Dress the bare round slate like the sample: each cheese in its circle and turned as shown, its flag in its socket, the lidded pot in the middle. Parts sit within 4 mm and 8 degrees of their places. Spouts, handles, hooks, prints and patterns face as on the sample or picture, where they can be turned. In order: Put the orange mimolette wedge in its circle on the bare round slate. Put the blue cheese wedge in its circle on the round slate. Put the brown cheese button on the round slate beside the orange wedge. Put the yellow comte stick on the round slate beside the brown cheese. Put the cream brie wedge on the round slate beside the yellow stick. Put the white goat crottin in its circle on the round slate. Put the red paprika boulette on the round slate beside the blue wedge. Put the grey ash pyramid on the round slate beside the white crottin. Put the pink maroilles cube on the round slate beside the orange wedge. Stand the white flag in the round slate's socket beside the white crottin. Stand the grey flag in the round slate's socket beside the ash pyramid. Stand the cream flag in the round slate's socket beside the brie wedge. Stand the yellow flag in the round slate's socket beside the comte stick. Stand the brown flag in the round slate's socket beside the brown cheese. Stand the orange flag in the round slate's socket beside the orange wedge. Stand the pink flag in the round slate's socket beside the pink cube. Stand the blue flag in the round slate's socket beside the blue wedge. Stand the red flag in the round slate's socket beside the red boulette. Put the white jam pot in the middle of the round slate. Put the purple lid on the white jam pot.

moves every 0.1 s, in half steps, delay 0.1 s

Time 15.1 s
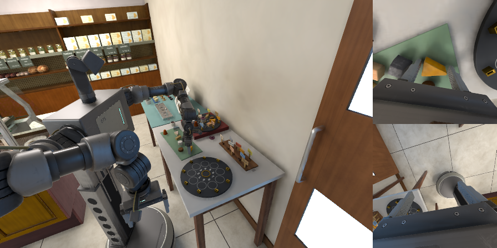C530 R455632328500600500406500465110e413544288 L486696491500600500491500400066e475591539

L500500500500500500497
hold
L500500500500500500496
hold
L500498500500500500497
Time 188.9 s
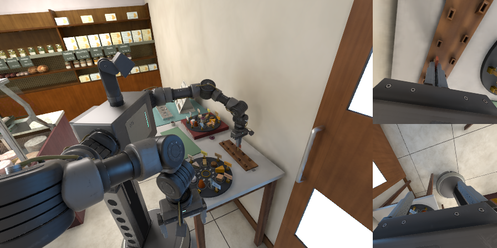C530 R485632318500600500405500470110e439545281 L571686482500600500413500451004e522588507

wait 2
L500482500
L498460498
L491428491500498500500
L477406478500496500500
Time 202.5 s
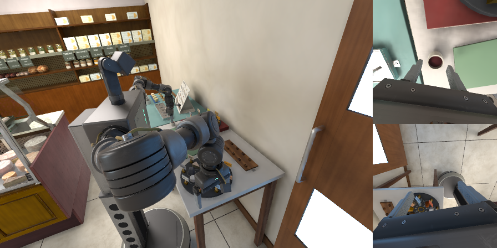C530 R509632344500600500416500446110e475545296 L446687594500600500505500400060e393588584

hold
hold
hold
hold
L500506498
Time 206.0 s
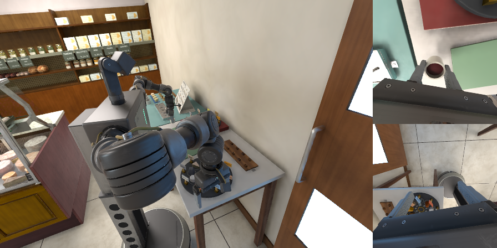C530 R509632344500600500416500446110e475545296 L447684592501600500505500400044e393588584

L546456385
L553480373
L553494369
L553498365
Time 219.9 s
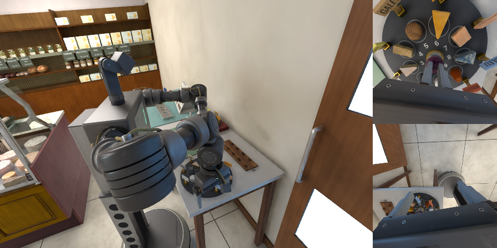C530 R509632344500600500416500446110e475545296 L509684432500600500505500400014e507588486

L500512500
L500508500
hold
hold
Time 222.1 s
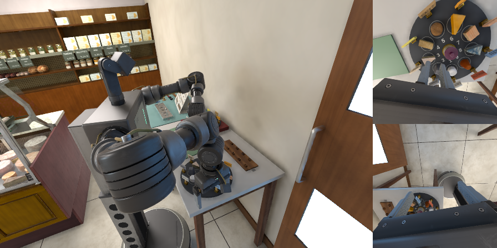C530 R509632343500600500416500446110e475545296 L502668448500600500505500400024e506573500

L448458625
L446460623
L448462617
L453466605e439468604
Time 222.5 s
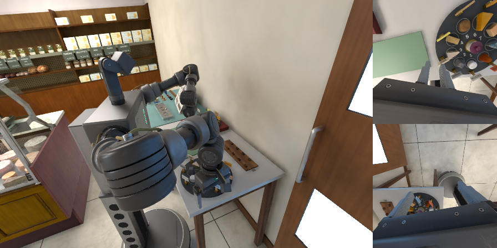C530 R509632344500600500416500446110e475545296 L492659472500600499505499400024e498566525

L465474580
L476484553
L488492525
hold
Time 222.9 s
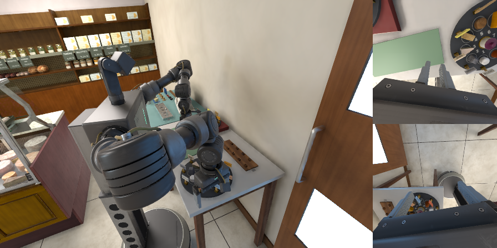C530 R509632344500600500416500446110e475545296 L486654487500600499505499400024e488561542

L500500500
hold
hold
hold
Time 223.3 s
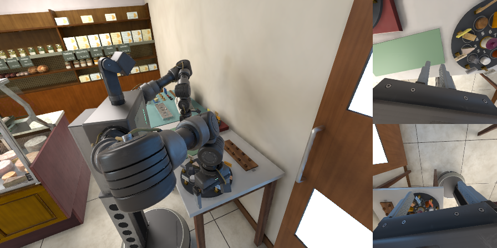C530 R509632343500600500416500446110e475545296 L486654487500600500505500400024e487561543

hold
hold
hold
hold
hold
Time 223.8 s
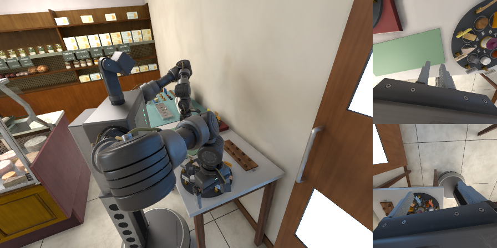C530 R509632344500600500416500446110e475545296 L486654487500600500505500400024e487561543

hold
hold
hold
hold
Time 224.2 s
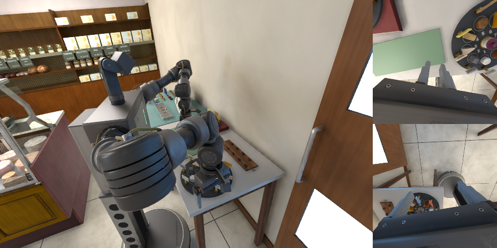C530 R509632344500600500416500446110e475545296 L485654487500600500505500400024e487561543

hold
hold
hold
hold
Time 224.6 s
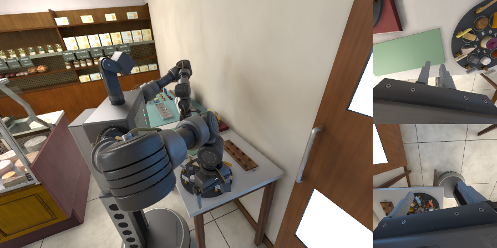C530 R509632344500600500416500446110e475545296 L486654487500600500505500400024e487561543

done
